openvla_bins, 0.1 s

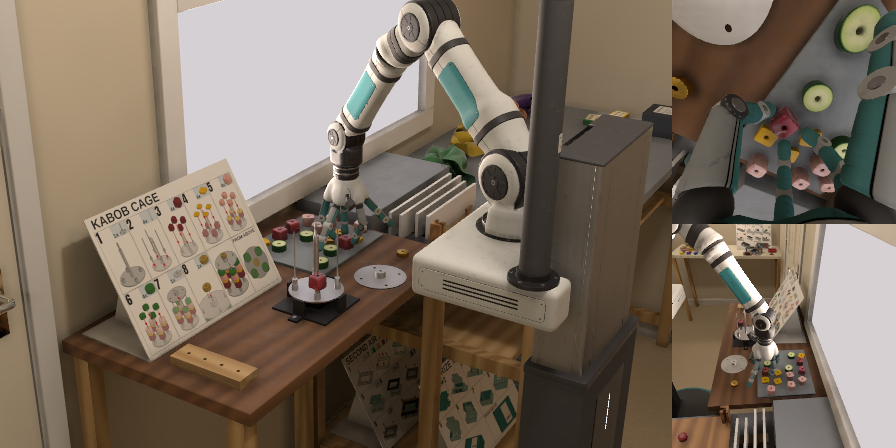R 24 26 2446, 0 92 40, -65 -30 70, 43, tips 0 -30 147, 113 -37 129, 17 24 147, -17 24 147, -110 -36 132. Base. Camera 1918, 0 -91 -41

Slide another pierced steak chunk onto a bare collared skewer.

128 128 128 128 128 128 69 128 128 128 128 128 128 128 128 128 128 128 128 128 128 128 128 128 128
